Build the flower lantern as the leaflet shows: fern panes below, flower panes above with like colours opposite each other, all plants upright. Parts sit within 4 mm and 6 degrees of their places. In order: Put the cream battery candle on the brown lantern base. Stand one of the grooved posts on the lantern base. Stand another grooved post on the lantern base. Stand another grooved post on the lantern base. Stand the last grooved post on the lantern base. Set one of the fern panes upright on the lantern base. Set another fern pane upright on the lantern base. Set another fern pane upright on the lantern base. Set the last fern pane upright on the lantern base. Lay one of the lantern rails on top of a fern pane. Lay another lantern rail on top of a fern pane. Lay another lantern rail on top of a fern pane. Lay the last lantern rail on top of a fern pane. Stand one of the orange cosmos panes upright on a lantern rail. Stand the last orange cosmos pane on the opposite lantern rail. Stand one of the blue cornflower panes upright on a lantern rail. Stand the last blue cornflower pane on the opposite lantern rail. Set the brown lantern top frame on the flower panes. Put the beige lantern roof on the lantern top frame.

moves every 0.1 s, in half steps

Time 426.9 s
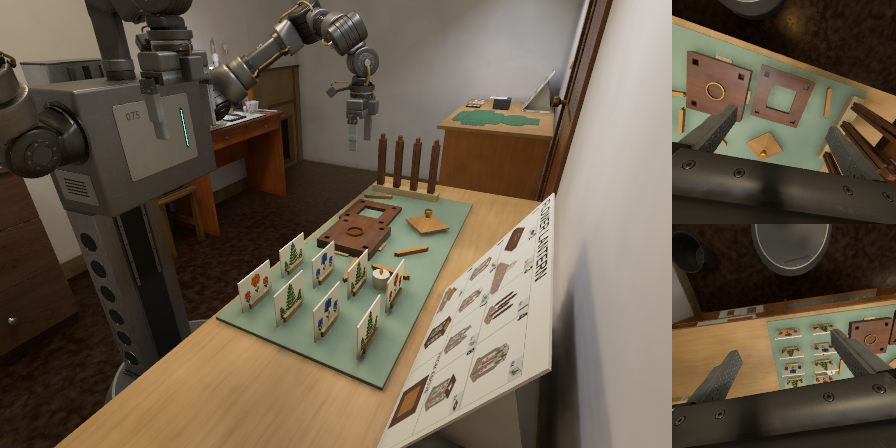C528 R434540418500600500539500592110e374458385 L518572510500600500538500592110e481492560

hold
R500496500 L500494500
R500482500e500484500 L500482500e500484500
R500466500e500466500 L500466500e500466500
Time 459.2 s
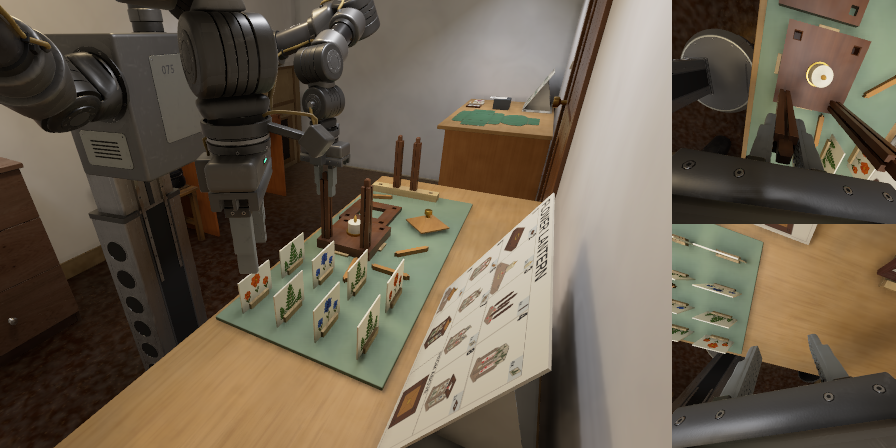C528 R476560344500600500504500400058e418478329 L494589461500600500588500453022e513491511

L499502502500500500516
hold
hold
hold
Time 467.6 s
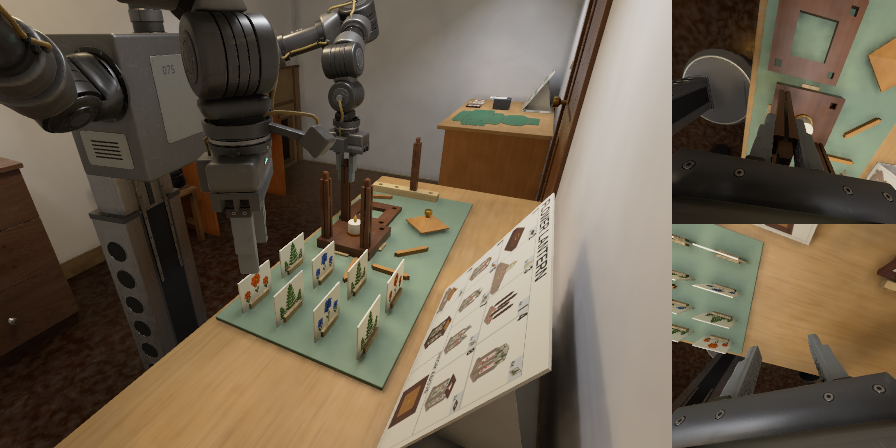C528 R477560344500600500504500400058e418478329 L507589485500600500588500453022e516494539

hold
hold
L500500500500500500516
hold
hold
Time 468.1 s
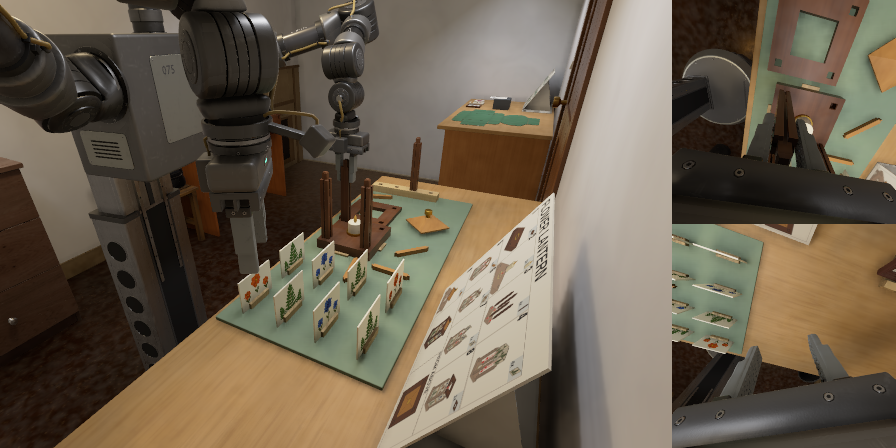C528 R477560344500600500504500400058e418478329 L507589485500600500588500453025e517494539

hold
L499484502
L499456502
L500422500e478442514
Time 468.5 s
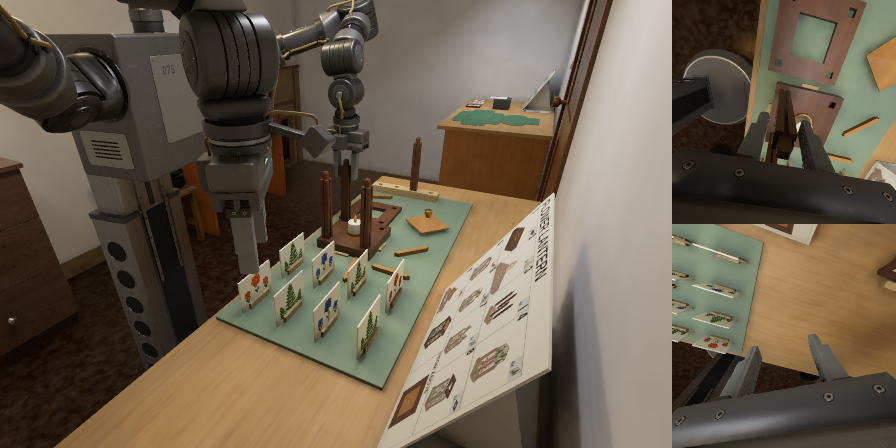C528 R477560344500600500504500400058e418478329 L507586485500600500588500453038e516491540

L500398500e469424520
L511388509e463422530
L527396528e455424545
L549418550e455438556
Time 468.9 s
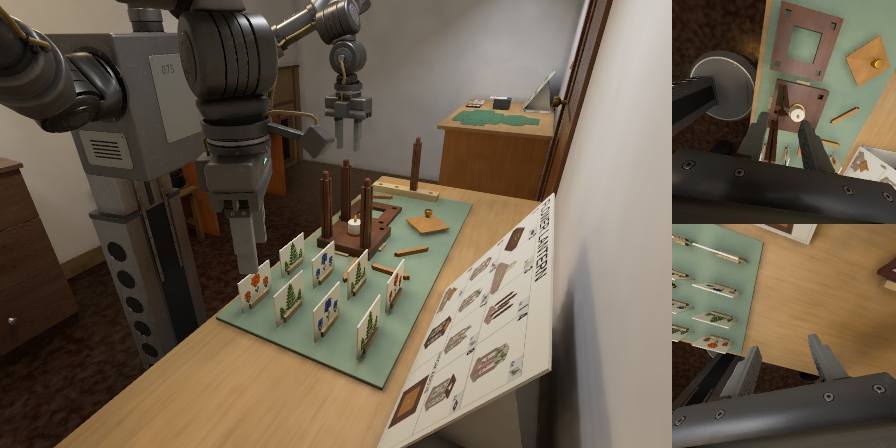C528 R476560344500600500504500400058e418478329 L509566487500600500588500453038e509477546

L570446568e465464563
L581472581e479492563
L587490585e487508559
L587502585
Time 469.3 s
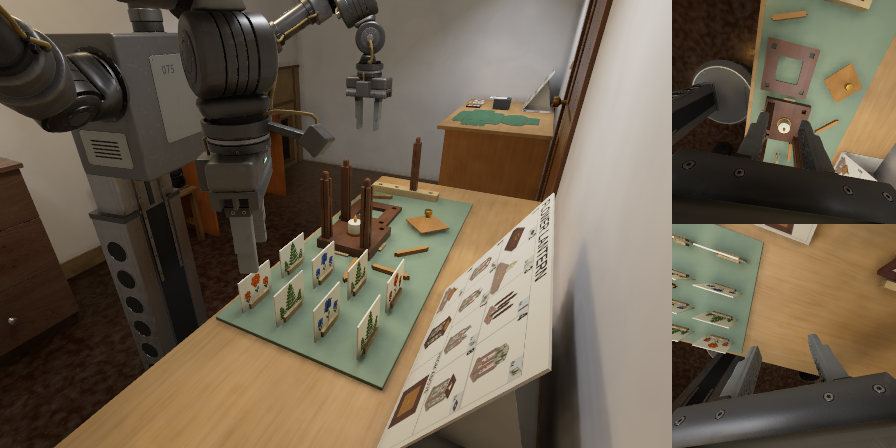C528 R477560344500600500504500400058e418478329 L524558502500600500588500453038e503473558

L587510585
L586514584
L586520584
L586524584e506522516
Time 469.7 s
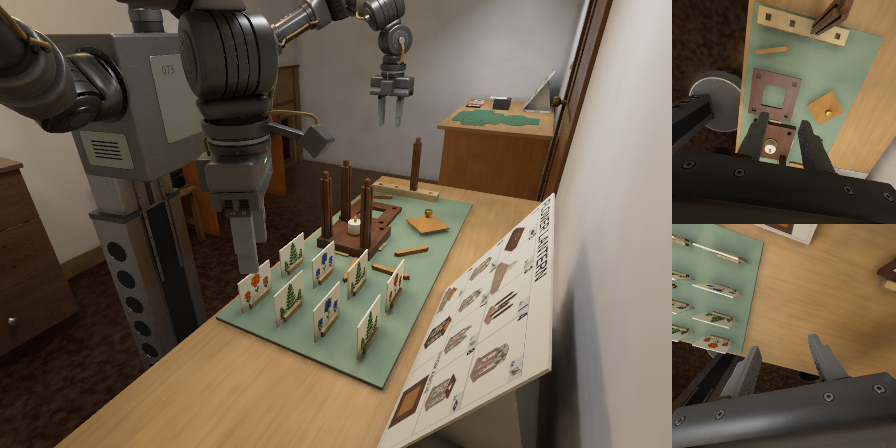C528 R476560344500600500504500400058e418478329 L541560518499600499588500453038e503478565

L587530585e510522507
L586530584e514528500
L584532583
L575530575
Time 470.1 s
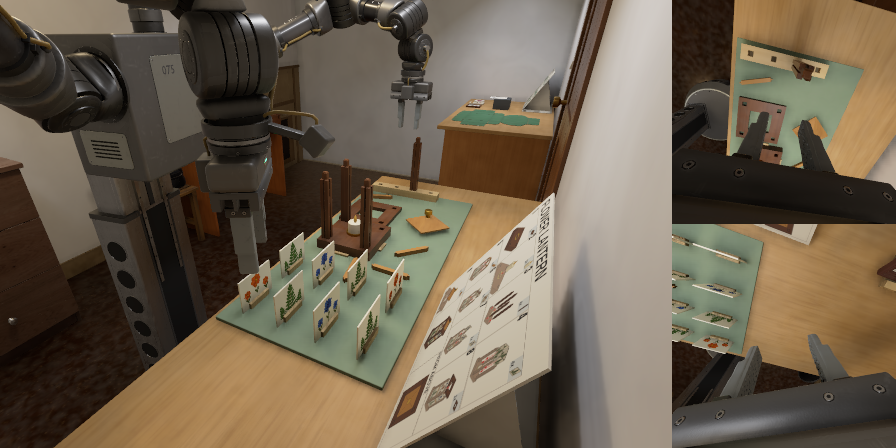C528 R477560344500600500504500400058e418478329 L555565532499600500588500453038e506483566

L559526559
L539518538
L519508518
L505502503
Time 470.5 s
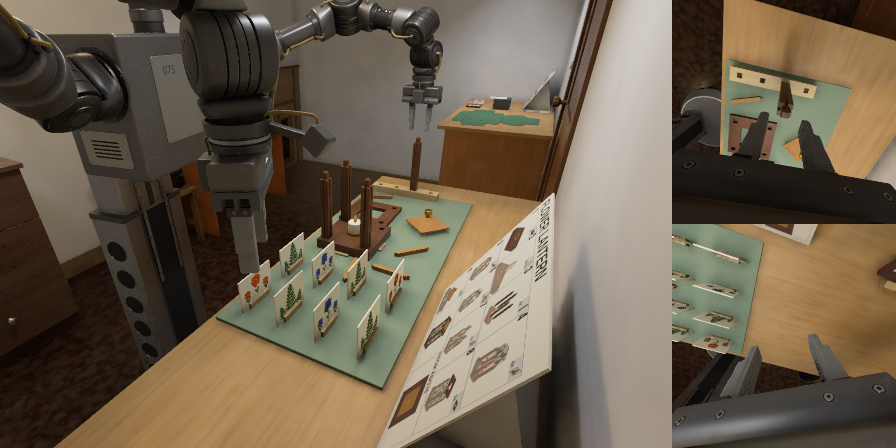C528 R477560345500600500504500400058e418478329 L566569543500600500588500453038e508487564

hold
hold
L501522498
L501546498
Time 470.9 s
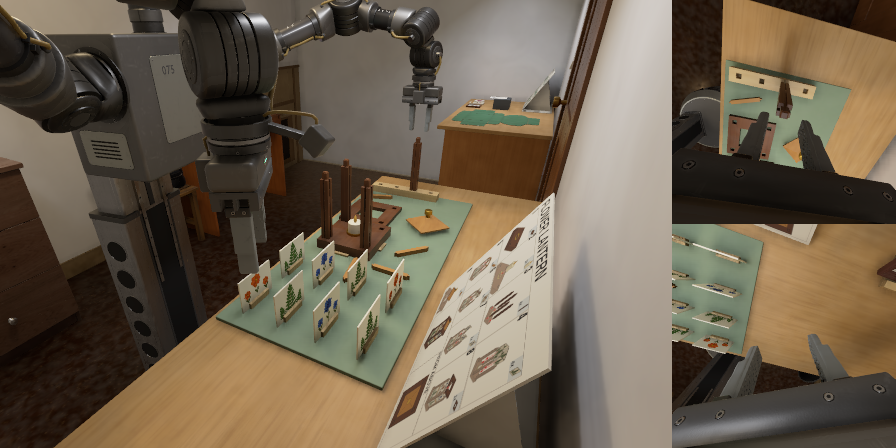C528 R476560344500600500504500400058e418478329 L566570543500600500588500453038e509487564

L501568498500502500500
L500578500e515552510
L500574500e513550509
L499562502e512546508
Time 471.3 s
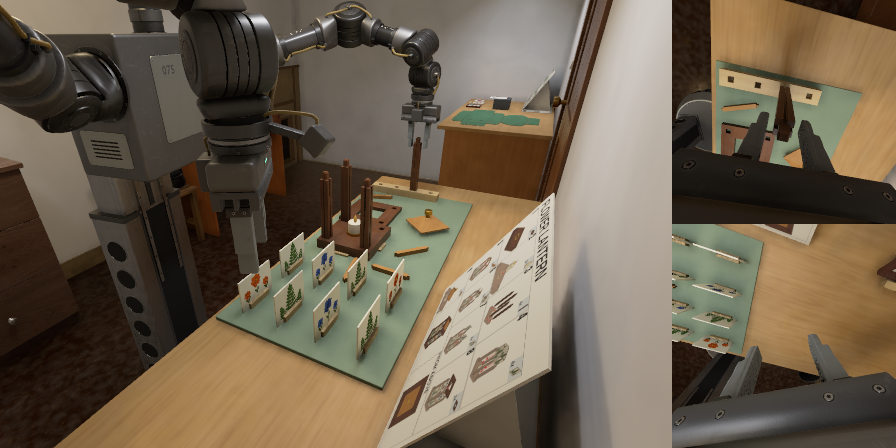C528 R477560344500600500504500400058e418478329 L566584543500600500588500453038e511496565

L500540500
L498520499
hold
hold
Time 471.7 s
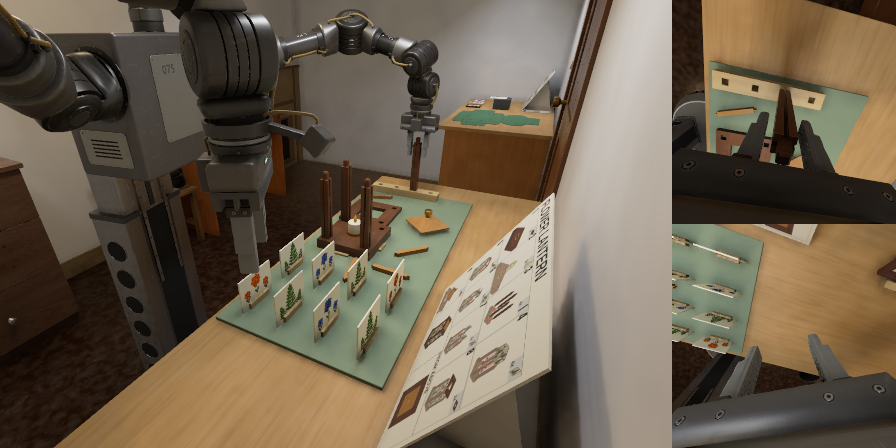C528 R477560344500600500504500400058e418478329 L566590543500600500588500453038e512500566

hold
L502500501500500500462
hold
L500500500
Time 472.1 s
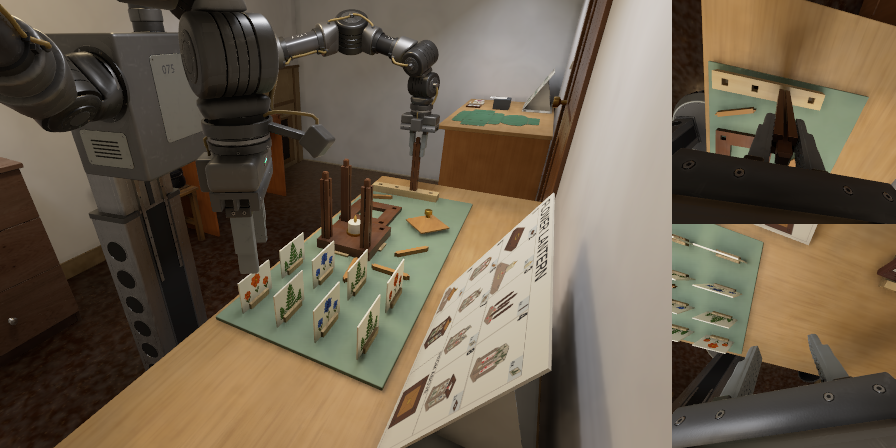C528 R477560344500600500504500400058e418478329 L566590543500600500588500453022e512500566

hold
hold
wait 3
L500472500
L498442496
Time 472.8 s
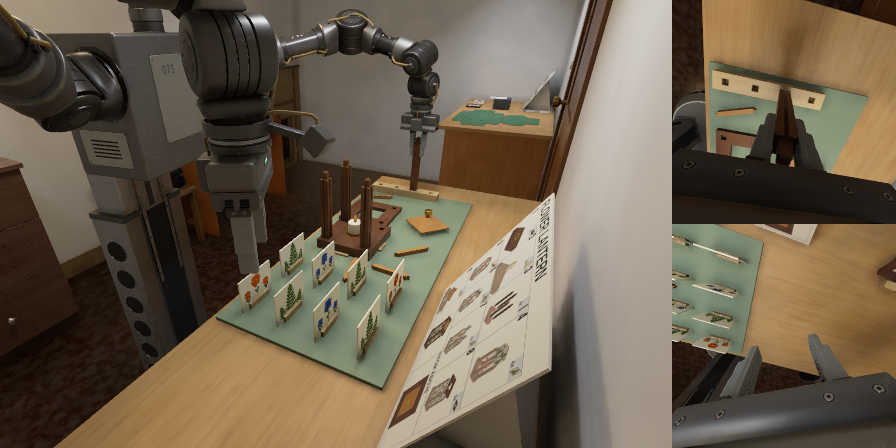C528 R477560344500600500504500400058e418478329 L566590543500600500588500453022e512499566

L489418481
L479416459
L466436432
L457462411
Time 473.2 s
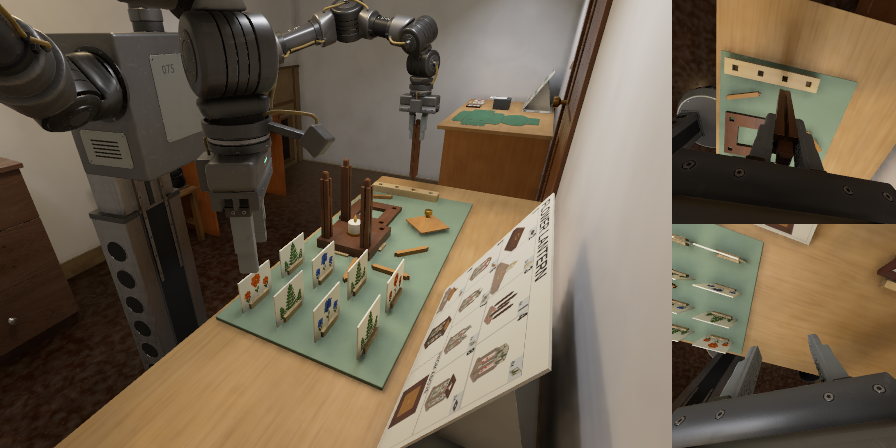C528 R476560345500600500504500400058e418478329 L563574536501600500588499453022e510491565

L451486397
L449496393e505478460
L448504395499498502500e507480454
L447508397e510486449
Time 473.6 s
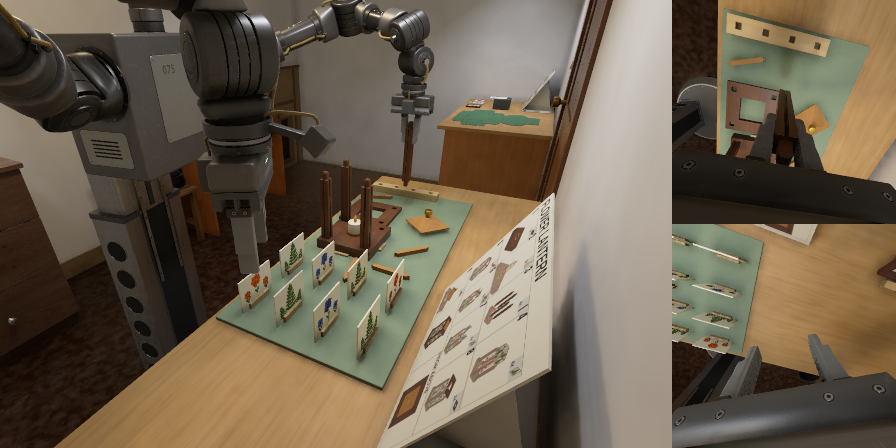C528 R477560344500600500504500400058e418478329 L553572515500600501588500453022e511487557

L447512397e514500447
L448514398e516506441
L449516396e515506435
L450518394e513506427
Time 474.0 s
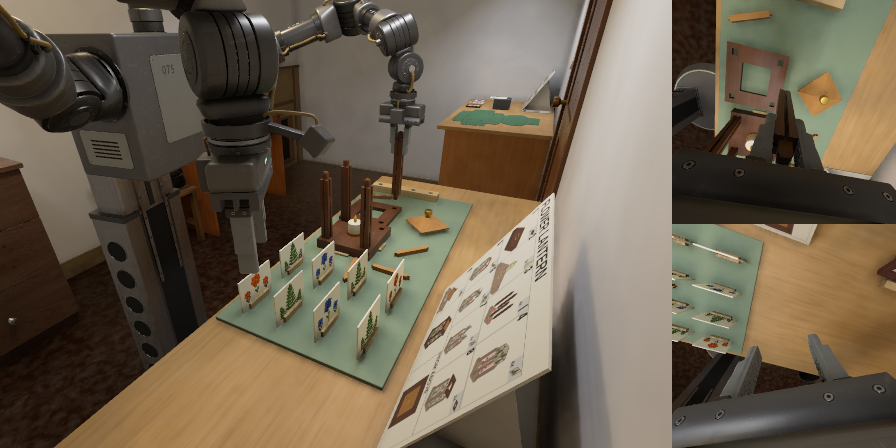C528 R477560344500600500504500400058e418478329 L543575495500600500589500454022e514487546

L451520397
L450520402
L460516420
L470514441
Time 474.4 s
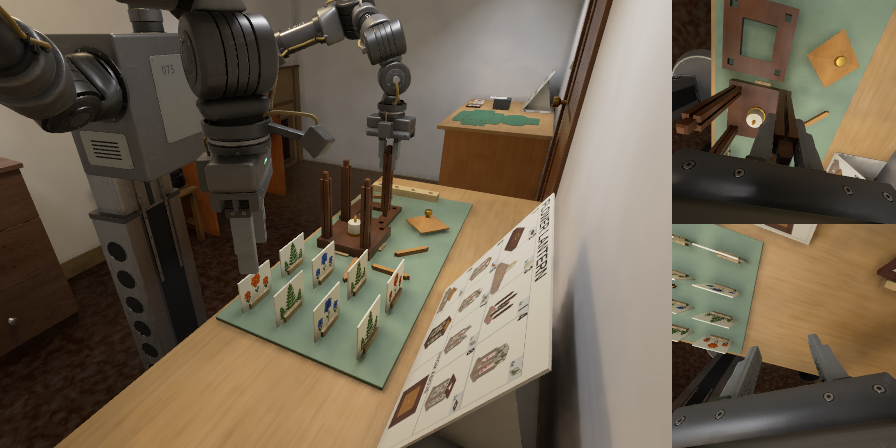C528 R476560344500600500504500400058e418478329 L534579476500600500589500453022e516490531

L484508470
hold
hold
L500498500
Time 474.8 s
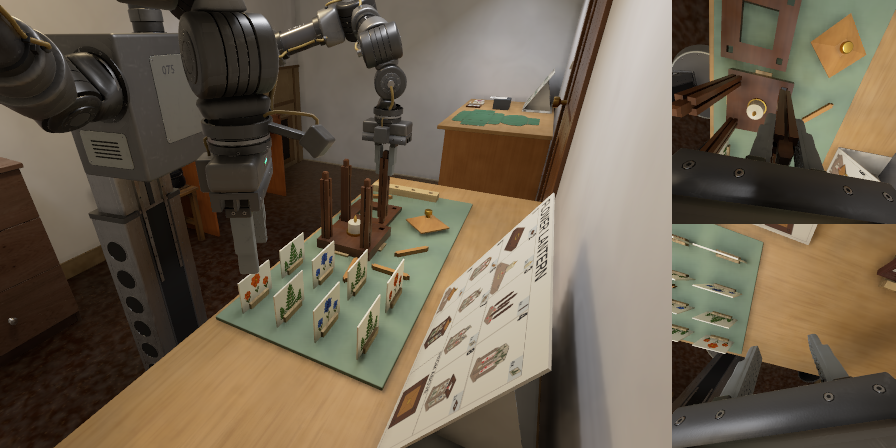C528 R477560344500600500504500400058e418478329 L532580472500600500589500453022e516491528

hold
L500508500
L499526502
L499540502
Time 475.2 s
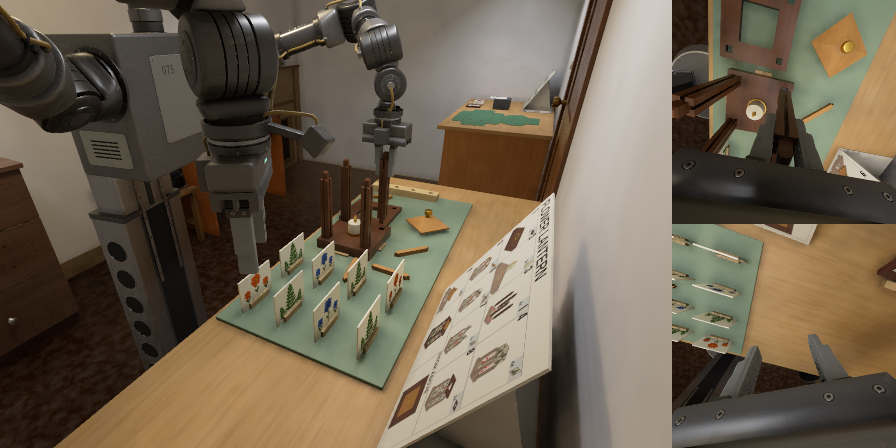C528 R476560344500600500504500400058e418478329 L531582472500600500589500453022e516492528

L499546502
L502538501
L499524502
L500510500
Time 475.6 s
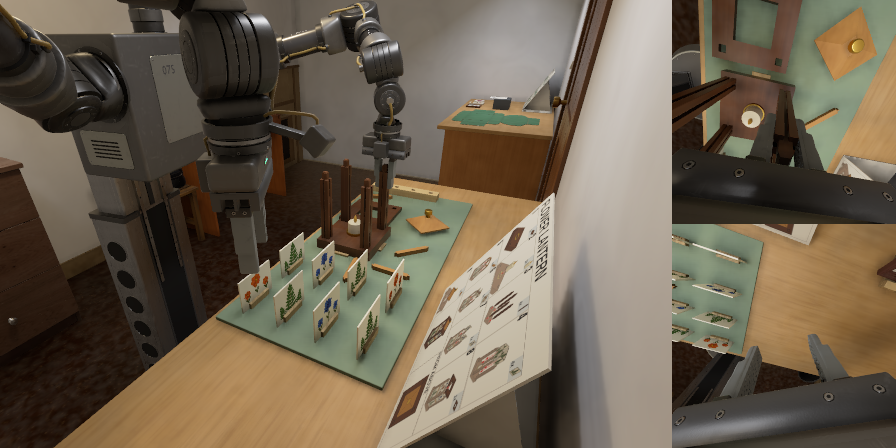C528 R477560344500600500504500400058e418478329 L532589472500600500588500453022e518497527

hold
hold
hold
L499500502500500500516
hold
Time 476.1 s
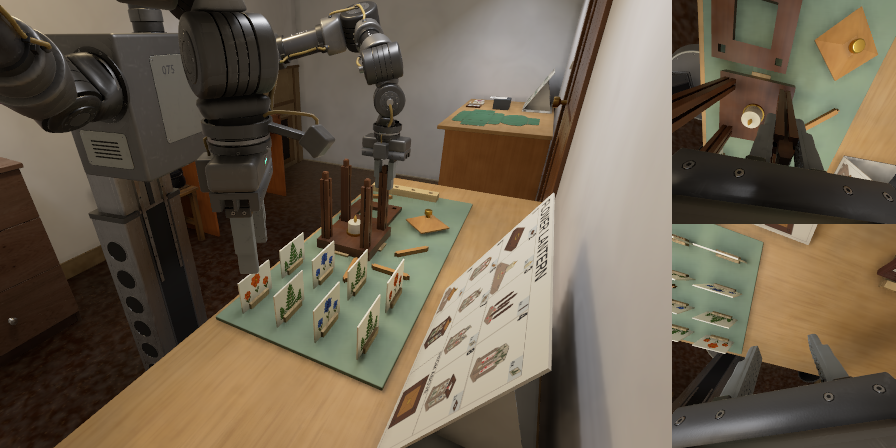C528 R477560344500600500504500400058e418478329 L531590472500600500589500453022e518497527

hold
L500500500
hold
hold
R502502501500498500464 L500496500
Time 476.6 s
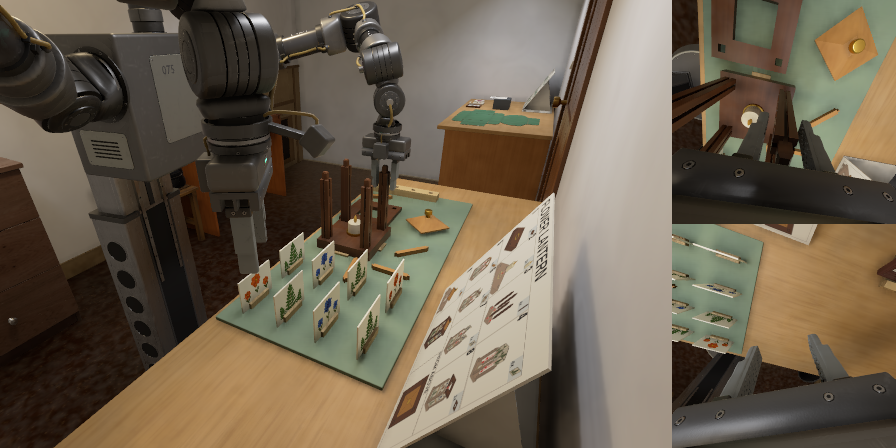C528 R477560344500600500504500400058e418478329 L532590472500600500589500454038e518497527

R514514512500490500500 L500472500e493474500
R529530525500478500500 L500442500
R544546535500468500500 L500410500
R554554541498460499500 L501394506e472422510
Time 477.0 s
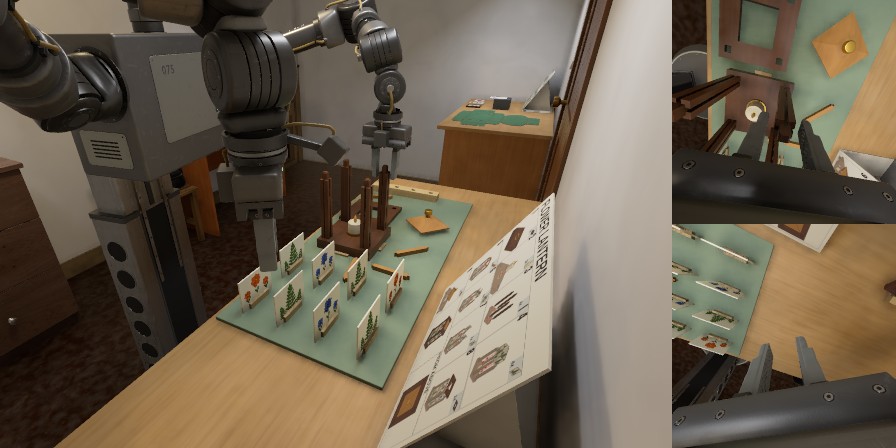C528 R481565348499600500517500401023e425480331 L531580472500600500589500453038e516490528

R556558545498458499500 L503396528e465414527
R556558545501458498500 L503412557e468430551
R555558547501458498500 L504434587e474454579
R557558548501456498500e566542530 L509458605e478474594
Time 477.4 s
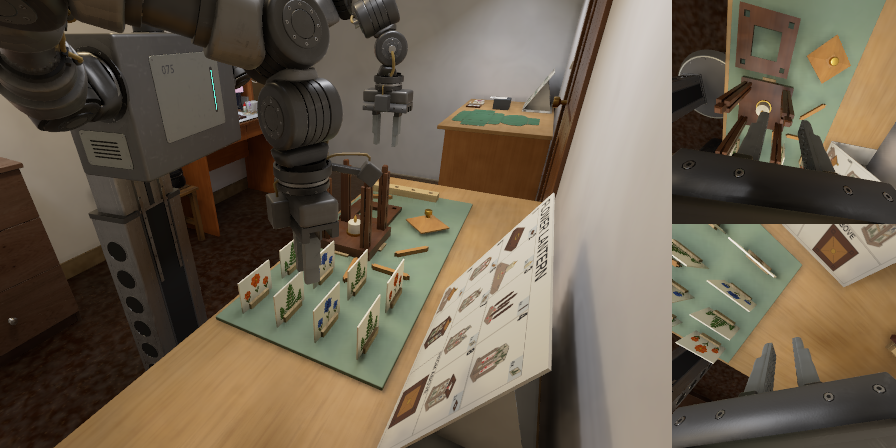C528 R491575356500600500541500409022e439485337 L532563479500600500589500453038e510476537

R560560547498456499500e567548533 L510476615
R558560546500458500500e565542539 L510488618
R559560545500458500500e564538545 L508494617
R558558543501456498500 L508498617
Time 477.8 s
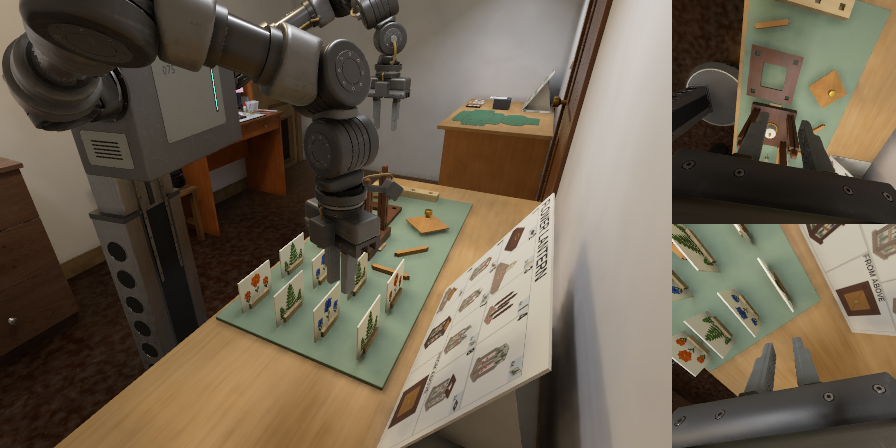C528 R503587365499600500565501424022e452493345 L534559501500600500589500453038e505475557

R556558545499456497500e558550546 L507502615
R555556544499458497500e554550548 L508506614
R545548537500466500500e543542543 L507506594
R534536528500476500500 L505506568
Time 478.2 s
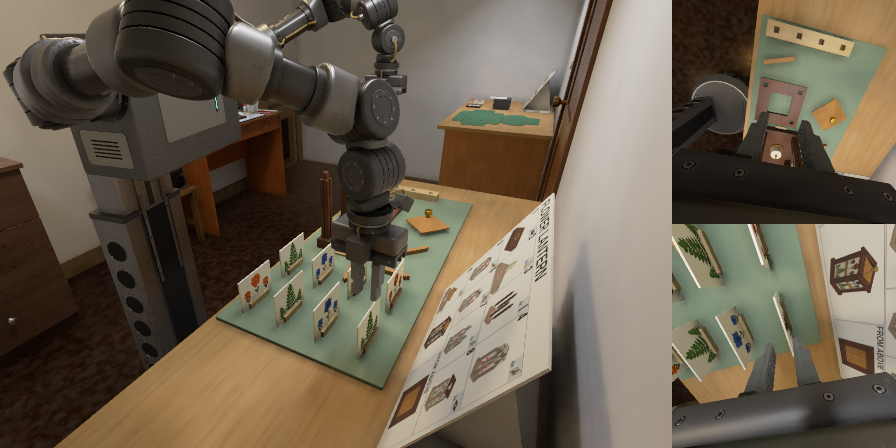C528 R514599374500600500586500449022e463502355 L536560526500600499589500453038e499478574

R520520513501486498500 L502502537
hold
hold
hold
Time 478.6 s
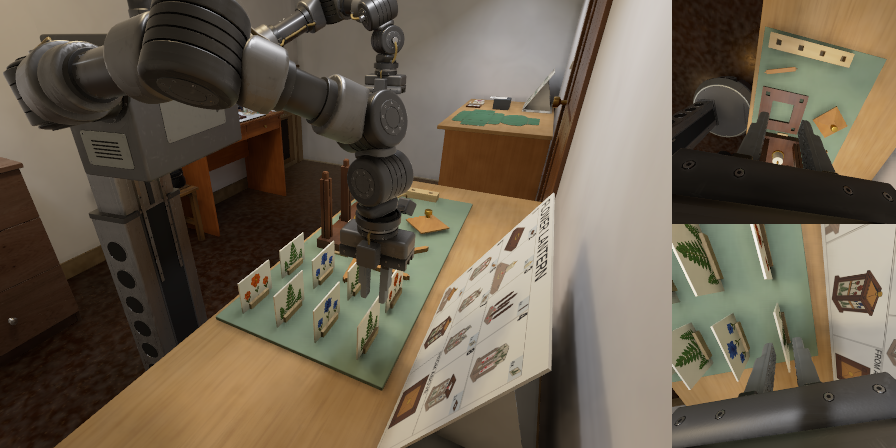C528 R517602376500600500589500454022e465504357 L536560530500600500589500453038e498479577

hold
R496520502
R494544501
R493560500499502502500
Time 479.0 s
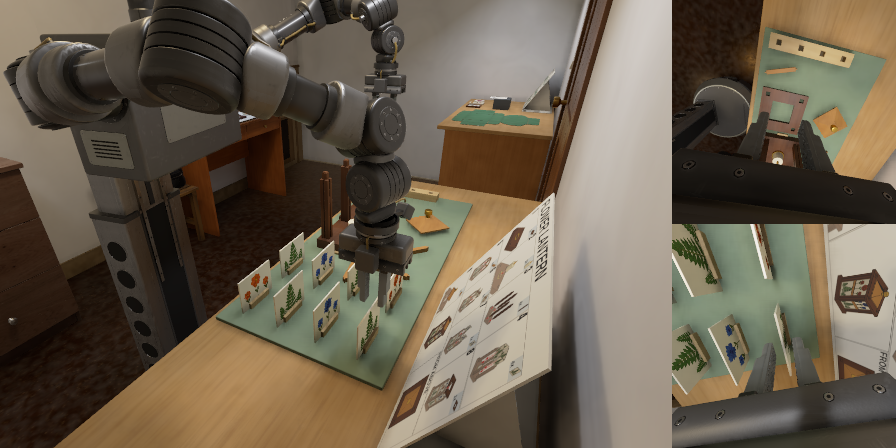C528 R516606376500600500589500454022e465507357 L536560531500600500589500454038e498479577

R498558499
R500542500
R500522500
hold
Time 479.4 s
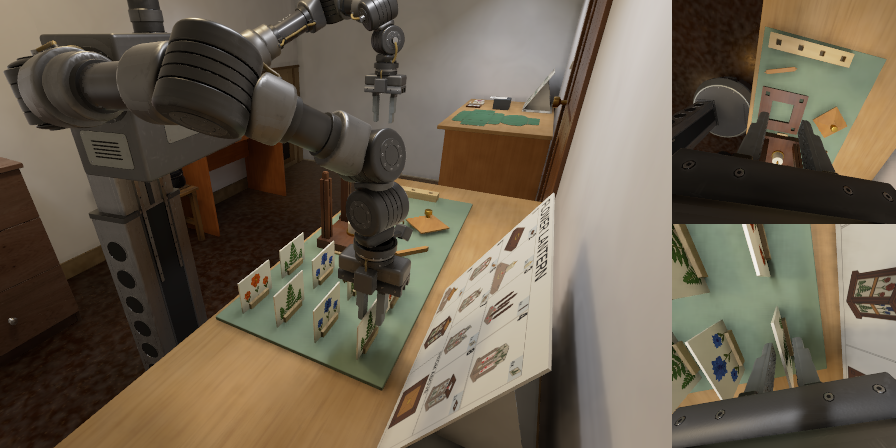C528 R516614376499600500588501453022e467513358 L536560530500600500589500454038e498479577

hold
R500500500501500498478
hold
hold
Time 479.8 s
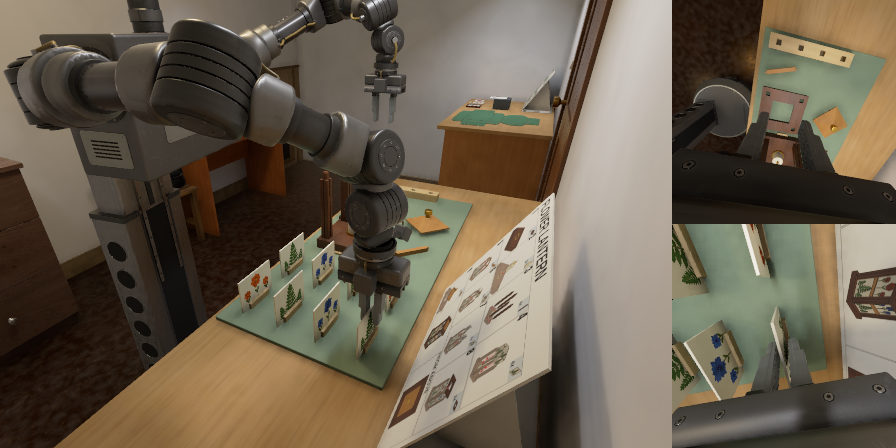C528 R516614376500600500588500453006e466513357 L536560530500600500589500454038e498479577

hold
hold
hold
R500470500
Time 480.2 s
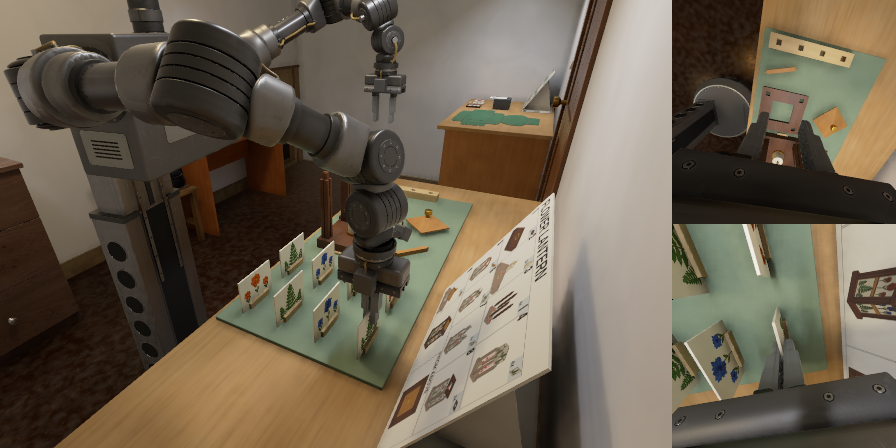C528 R516614376500600500588500453002e466513357 L536560530500600500589500454038e498479577

R500438500
R501404503498510499500
R497388508499522502500
R495382521499532502500
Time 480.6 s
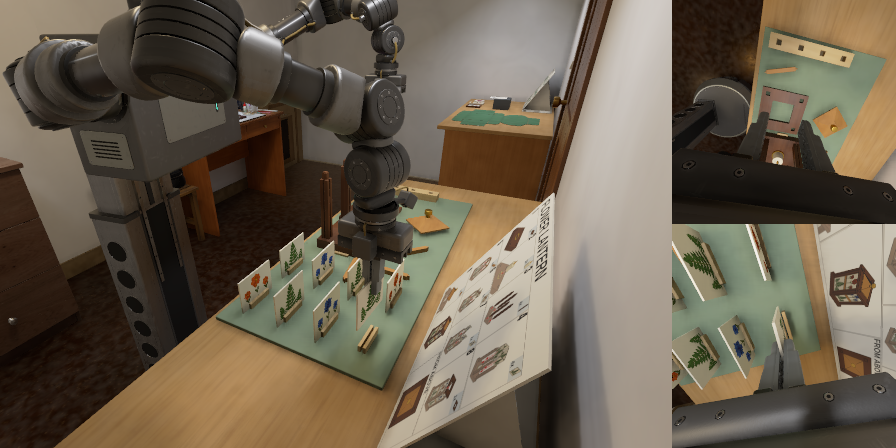C528 R516596377500600500584500445002e464502356 L536560530500600500589500454038e498479577

R495384533499538502500
R495392547500540500500
R493400560502540501500e497440529
R491414574502540501500e500434543
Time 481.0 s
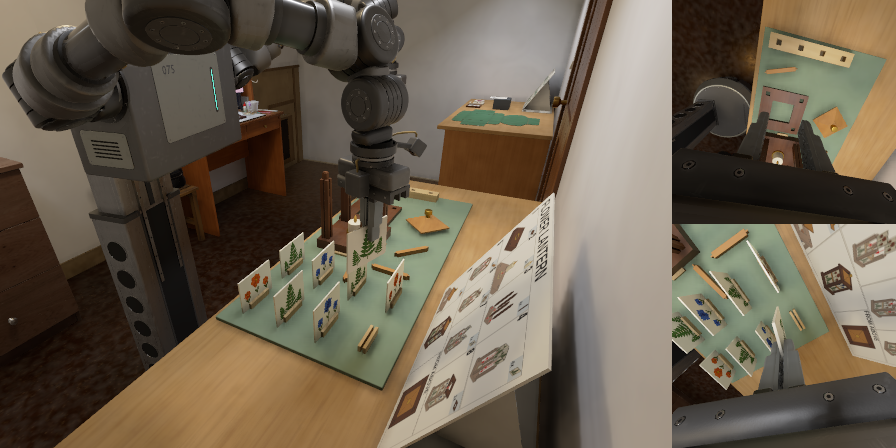C528 R515575387500600500566500425002e462490359 L536560530500600500589500454038e498479577

R490424583500542500500e503438553
R490436590500542500500e504442558
R490446597500542500500e508456560
R491456600502540501500e510460564
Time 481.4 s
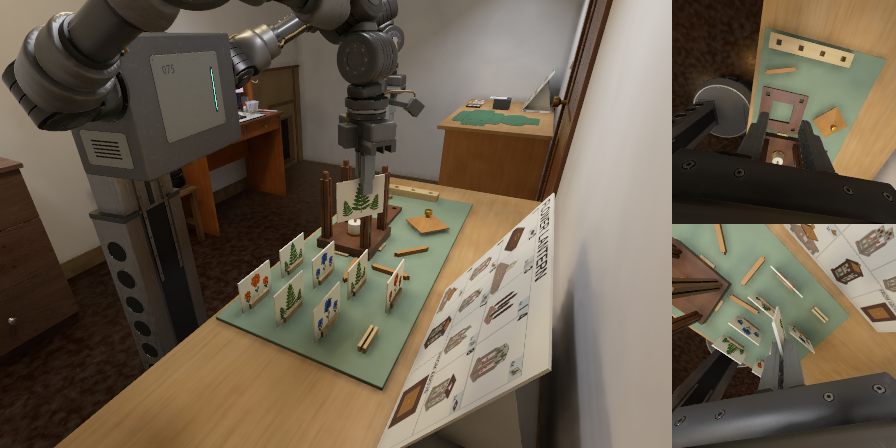C528 R513563405501600500542499409002e462479370 L536560530500600500589500454038e498479577

R489464603502540501500e510468567
R489472603500540500500e513478567
R489480603500542500500e515488568
R490484601500542500500e511484573
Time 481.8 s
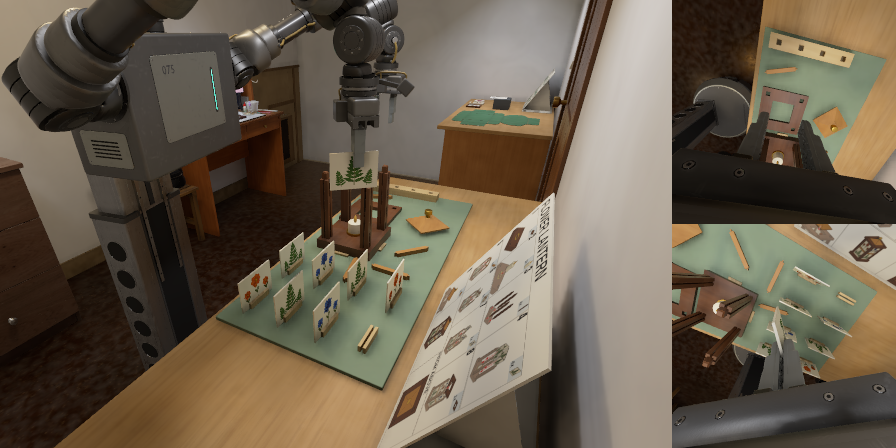C528 R511558425500600499516499401002e465474383 L536560530500600500589500454038e498479577

R492488598500542500500e510488572
R489494591500540500500e513498564
R489498584502540501500e514506558
R491500574502542501500e508500556
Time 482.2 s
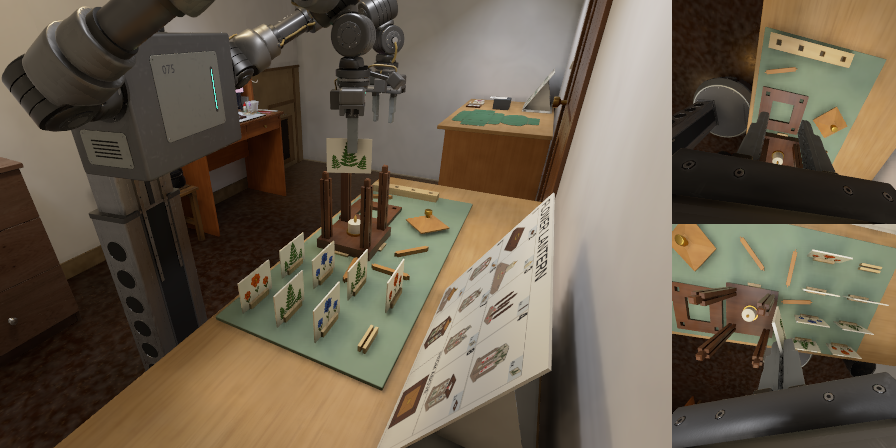C528 R509557443500600500488500401002e467473397 L536560530500600500589500454038e498479577

R494502563500542500500e503498553
R494502552501542498500e504502541
R495502540501538498500
R497502522500532500500
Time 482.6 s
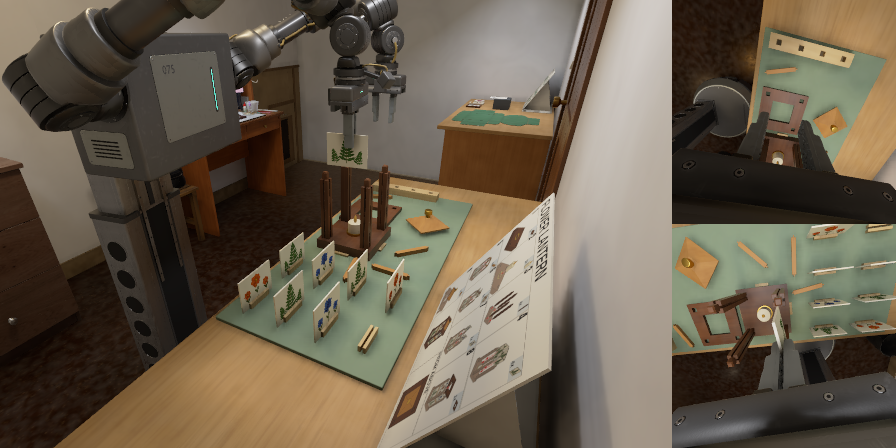C528 R508557453500600500461500408002e468473405 L536560530500600500589500454038e498479577

R499502509500524500500
R501500503500514500500
hold
hold
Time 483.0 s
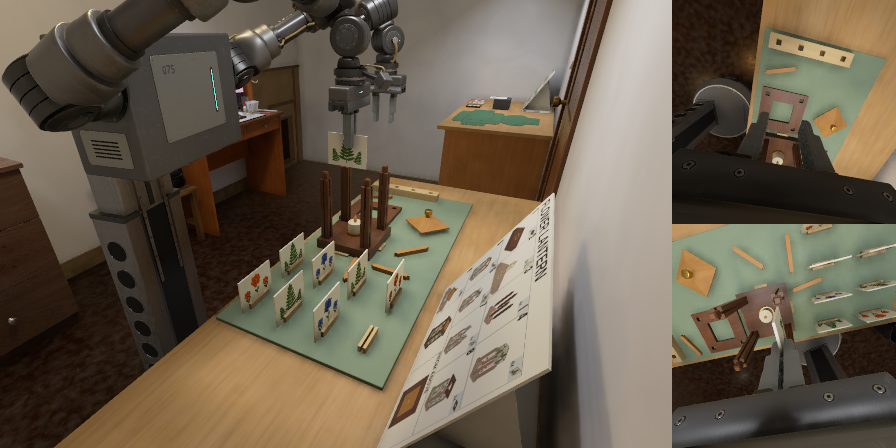C528 R508557453500600500453500411002e469474407 L536560530500600500589500454038e498479577

hold
R497518501
R497536501
R497544501
R500542500
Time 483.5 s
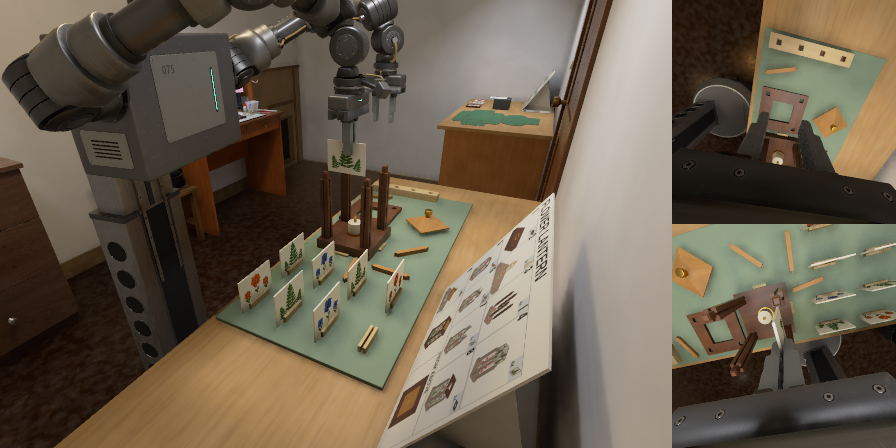C528 R508563453500600500454500411002e471478406 L536560530500600500589500454038e498479577

R500544500501502498500
R498552499
R498568499
R500586500
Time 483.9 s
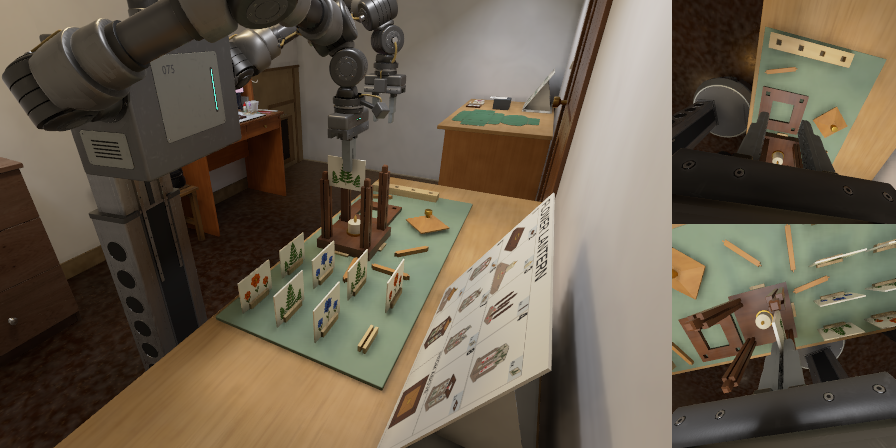C528 R508573453501600500453500412002e474484405 L536560530500600500589500454038e498479577

R500598500
R500602500
R500602500
R498600499e516564508
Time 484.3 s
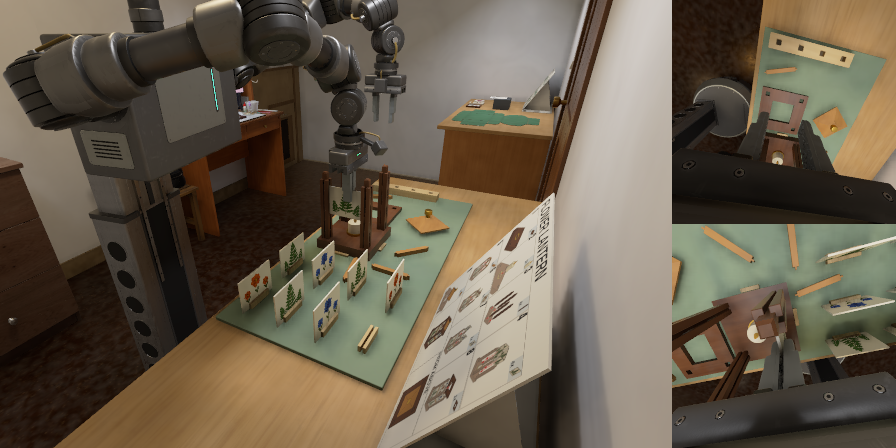C528 R508593453500600500453500412002e478498405 L536560530500600500589500454038e498479577

R500586500
R500570500
R500546500
R498524499
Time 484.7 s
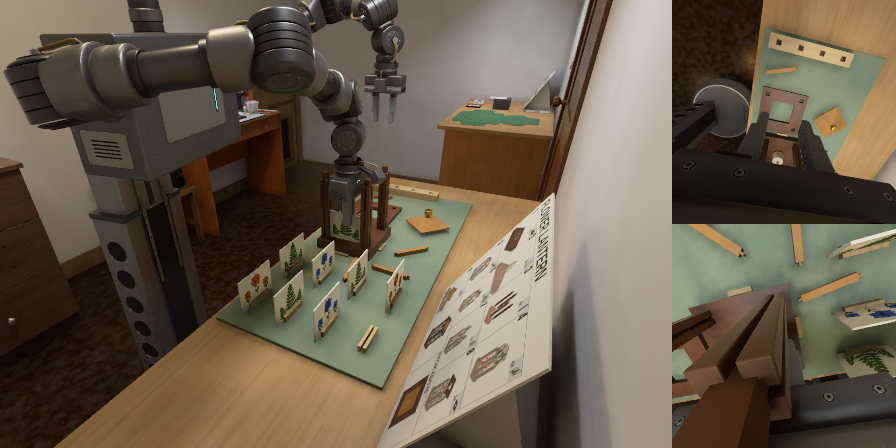C528 R508607454500600500453500412002e480508407 L536560530500600500589500454038e498479577

hold
hold
hold
hold
R500500500500500500520
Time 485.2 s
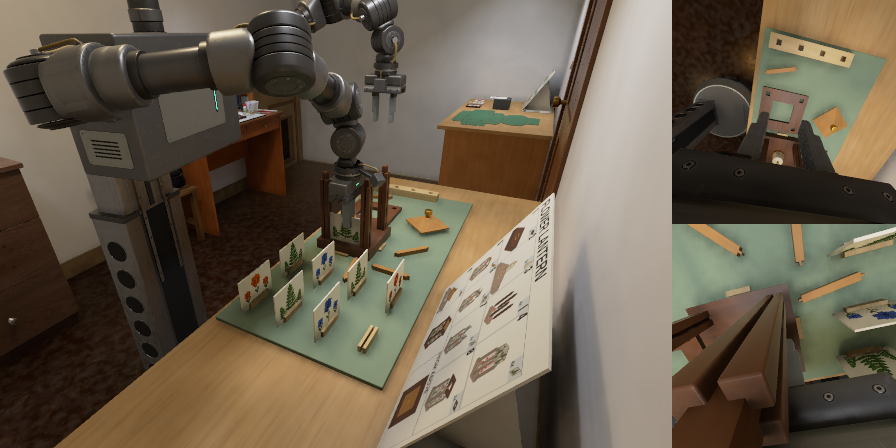C528 R508608453501600500453500412002e480508407 L536560530500600500589500454038e498479577

hold
hold
hold
hold
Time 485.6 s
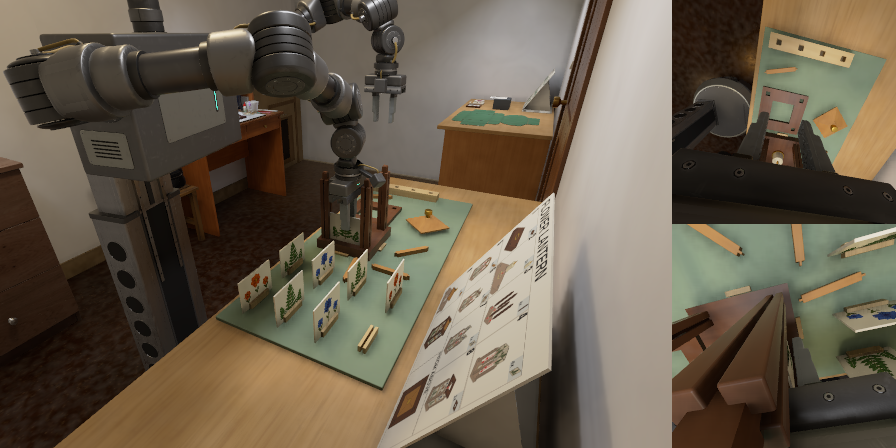C528 R508608453500600500453501412022e480508407 L536560530500600500589500454038e498479577

hold
R500484500
R500458500
R499428497 L490498486500500500484
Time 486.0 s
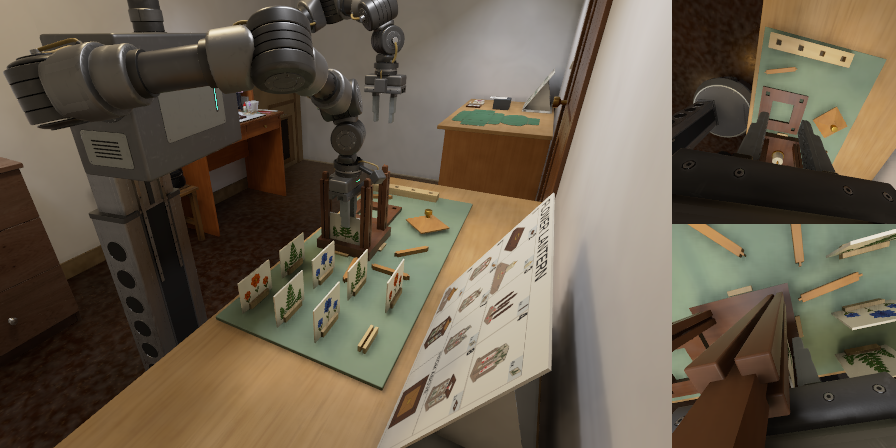C528 R508605454501600500453501412022e480506406 L536560530500600500589500454038e498479577

R497404493 L475494462
R493396478 L458490433
R485402454 L444490412e512476453
R479418428 L437492400
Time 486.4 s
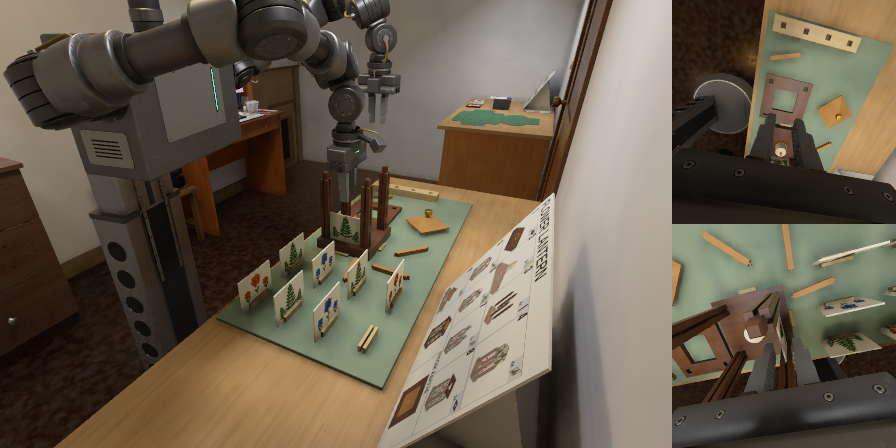C528 R507586450501600500453501412022e476493400 L529559519500600500589500454022e500477572

R475434408e468442416 L433492395
R472446399e462450409 L433496395
R470456398 L434500398
R469462395 L434504398
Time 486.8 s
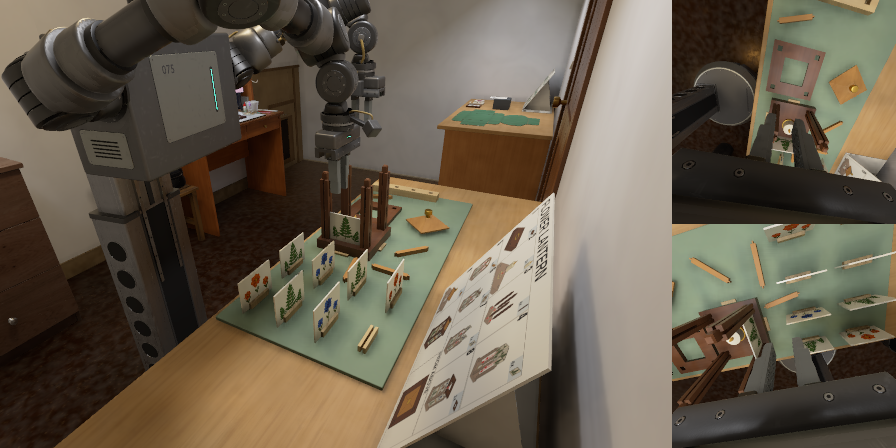C528 R502574431501600500453501412022e469483382 L516558499500600501589500454022e503472557

R468466394 L435504396e513484405
R467470391499500502500 L433510395e511488397
R467474388 L433514395e508492395
R467476388 L434518398
